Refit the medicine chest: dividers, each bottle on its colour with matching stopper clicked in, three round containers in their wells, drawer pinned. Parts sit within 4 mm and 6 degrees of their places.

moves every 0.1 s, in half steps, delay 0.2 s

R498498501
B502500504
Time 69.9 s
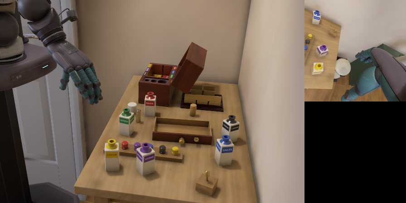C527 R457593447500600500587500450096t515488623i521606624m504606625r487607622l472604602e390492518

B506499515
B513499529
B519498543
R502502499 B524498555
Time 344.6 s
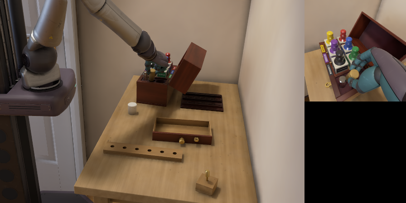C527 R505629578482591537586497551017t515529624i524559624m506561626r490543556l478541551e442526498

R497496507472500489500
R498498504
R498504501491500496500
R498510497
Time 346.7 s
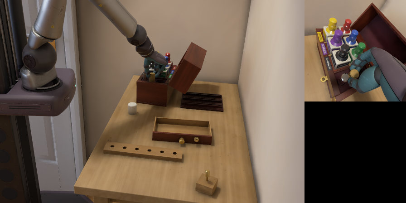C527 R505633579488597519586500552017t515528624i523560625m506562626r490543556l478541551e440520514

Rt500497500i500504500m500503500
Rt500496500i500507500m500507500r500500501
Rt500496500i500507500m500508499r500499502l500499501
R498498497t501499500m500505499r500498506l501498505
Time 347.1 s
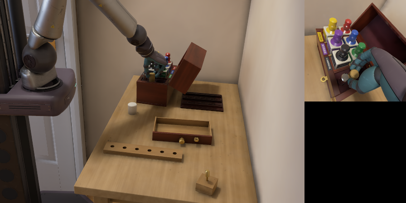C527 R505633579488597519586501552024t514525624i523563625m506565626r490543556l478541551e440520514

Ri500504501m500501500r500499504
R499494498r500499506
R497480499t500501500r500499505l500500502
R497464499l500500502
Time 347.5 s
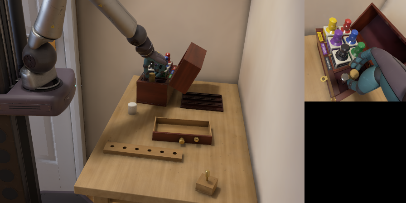C527 R505633579488597519586501552030t515524624i523569625m506570625r490541561l479539555e440520514

R497454499i500499500
R499456498r500500501l500500502
R499470498r500500501
R499484498l501500502
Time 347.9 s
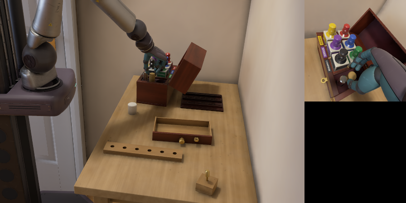C527 R505627579488597519586500552029t515524624i523569626m506569626r490540565l478539558e434517517

hold
hold
hold
R497482492499506498500t500493501i500508500m500507500
R496470486497512499500t500484501i500517500m500516500
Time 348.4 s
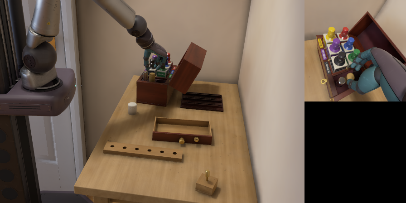C527 R505625579488597519586501552029t515524624i523568626m506569626r490540566l479539559e433517517

R494474475494524502500t500485500
R491490468490532504500
R493506462489538505500
R491516460489540502500
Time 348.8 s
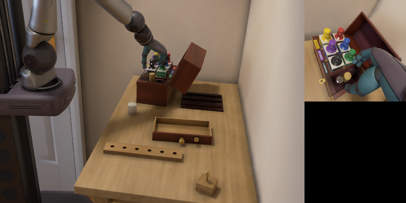C527 R504622575489598518591503541060t515510625i523585626m506584626r490540566l479539559e425514523

R493522459489542502500
R491526460489542502500
R490526461488544500500
R485526462490544499500
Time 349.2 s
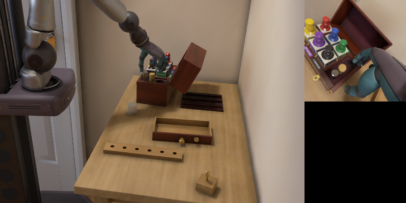C527 R503625569491599514598506517061t515509624i523585626m506585626r490540566l479539559e421513530

R483524461490544499500
R480524461490542499500
R476522463490542499500
R473522465492544498500
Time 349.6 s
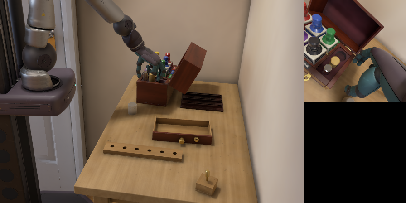C527 R501630562494599510599507491061t515509624i523585626m506585626r490540566l479539559e418513539

R469522465492544498500
R465522468492544498500
R461522468491544496500
R456524469491544496500
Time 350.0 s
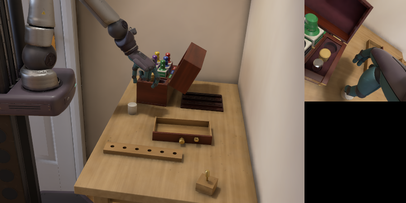C527 R496634556496600506594506466061t515509624i523585626m506585626r490540566l479539559e415514546

R456532469492542495500
R457540470493540497500
R468548475496532498500
R477550482496524498500
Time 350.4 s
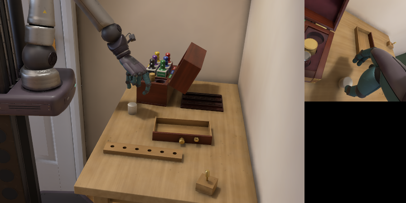C527 R488641550500600501580501441061t515509624i523585626m506585626r490540566l479539559e414516554

R488538489
hold
hold
hold
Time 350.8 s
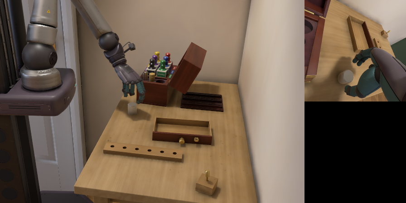C527 R486647549501600500576499434061t515509624i523585626m506585626r490540566l479539559e416520565

hold
hold
R497514499t500506500i500496500m500495500
R496530498
R496540498t500506500i500496500m500495500
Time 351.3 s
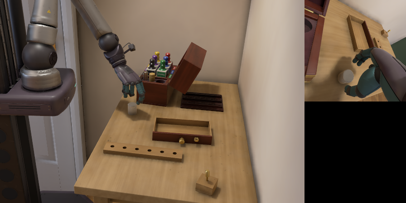C527 R486647549500600500576499435060t515509624i523585626m506584626r490540566l479539559e416521566

R496538498t500504500i500495500m500495500
R498526497t500504500i500495500m500494500
Ri500495500m500494500
R499502498t500504500i500495500m500494500
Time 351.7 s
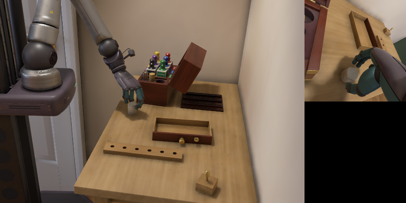C527 R485654549500600500576499435046t515516624i523578626m506577626r490540566l479539559e418527575

Rt500504500i500495500m500494500
Rt500504500i500495500m500494500
Rt500504500i500494500m500494500
Rt500504500i500494500m500494500
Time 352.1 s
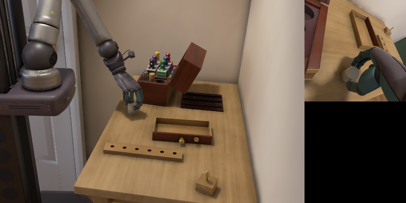C527 R485654549500600500576499435035t515520624i523572626m506570626r490540566l479539559e418527576

Rt500499500i500494500m500499499
Rt500504499i500498499m500497498
Rt501512498i500496499m500494498r500500498l500500499
R499490498t501520496i499494498m500491497r500500497l500500497
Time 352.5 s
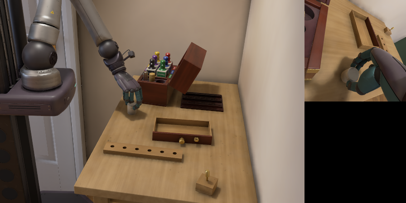C527 R485654549500600500576499435033t515519625i524567626m506567625r490540566l479539559e418527576

R499480498t501516497m500493498
R499472498i499493498m499492497r500500497l501500497
R498472497r500500497l501501498
R498480497t501516496i499492498m499491497l501501498
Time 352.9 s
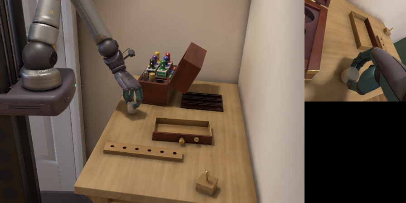C527 R485652549500600500576500435030t515522624i524568625m506567626r490540563l479539556e418525572

Rt501518496m500490497r500500497l500500498
Rt501520495i499491498l500500498
Rt501521494i499490497m500489496r500501497l500500498
Rl500501498
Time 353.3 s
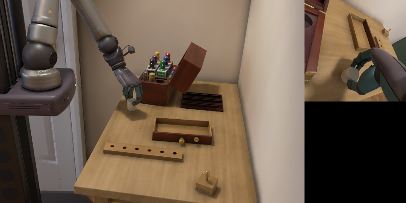C527 R485649549500600500576499435030t515522624i524567625m506567626r490540559l479540553e417523569

Rt502521495r500501498
R500484500
R506460501r499501499l500501499
R520434506501504502500
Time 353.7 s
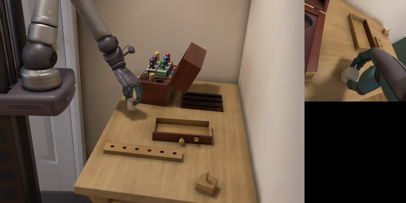C527 R485649549500600500576499435030t515522624i524567625m506566626r491541557l479541552e416522568

R545416512501508502500
R572412523500514500500r500501499
R589418536498518501500
R592424551498520501500
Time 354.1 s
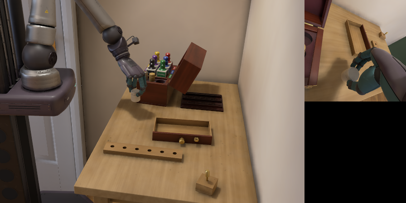C527 R492636551500600500573500431030t515522624i524567625m506566626r490542557l478542551e415516555

R584426565499522503500
R571426578499524503500
R555430591498526501500
R541462587500524500500
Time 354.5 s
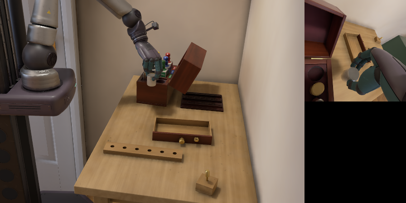C527 R507623561499600499563500422030t515522624i524567625m506566626r490542556l478542551e420519559

R529514572500518500500
R517552546500512500500
R508564523
R502548506
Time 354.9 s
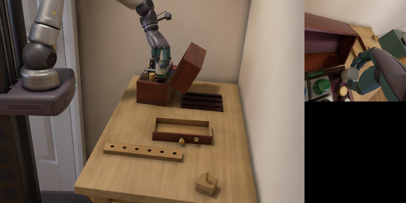C527 R514622575498600498553500415030t515522624i524567625m506566626r490542556l478542551e426525570

R499526498
Rt502519495i498491498m500490497r500501500
Rt502515497i499493499m500492498
hold
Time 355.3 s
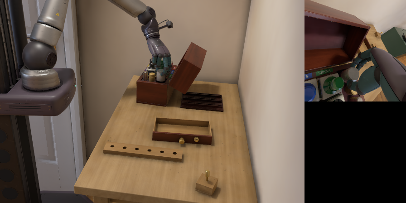C527 R514629576498600498552500415030t515522624i524567625m506566626r490542556l478542551e429528573

hold
R497500499t501515497
R497504499
R496508498498500501500
R496510498
